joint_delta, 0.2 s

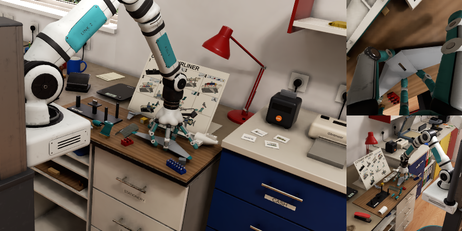R joints 10 39 107 0 34 168, 562 -91 33, 0 0 -100, -100 -2 0, 68, tips 0 -47 148, 113 -37 129, 22 32 147, -23 32 148, -113 -37 129. Torso joints 620. Base. Camera -449 -786 661, 77 51 -39, 60 -79 13

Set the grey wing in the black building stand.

R500500500500499500478t500520493i497501503m491486493r510486493l503501502 B500500500
